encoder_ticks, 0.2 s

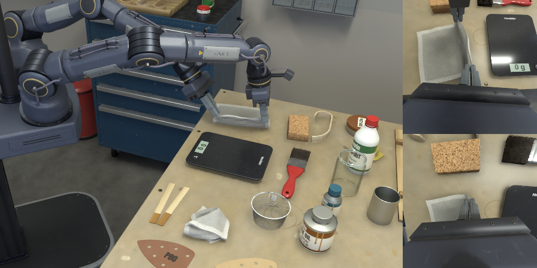R joints 29 57 28 38 -47 70 -154, 662 -480 951, 21 -11 -97, -58 -81 -3, 3. L joints -50 83 2 38 -22 35 10, 534 -391 952, 40 -50 -77, -78 -63 0, 3. Torso joints 530. Camera -46 -1422 1657, 38 74 -56, 90 -43 4
2380,2701,2365,2485,1509,2850,294,3,1480,2995,2075,2483,1799,2449,2157,3,530

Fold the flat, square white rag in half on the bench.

2342,2712,2374,2450,1515,2868,282,0,1508,2958,2078,2502,1806,2479,2143,2,530
